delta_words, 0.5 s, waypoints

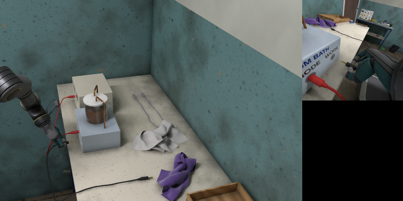R -311 811 1033, 49 86 17, 32 0 -95, 2, tips 16 28 90, 16 48 92, 6 38 52. Base. Camera 836, 2 50 87, 100 -4 0

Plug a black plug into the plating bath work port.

R right 3 away 1 cw 1 tipleft 1 close 2t501504499i500496497m500499501 B499500500
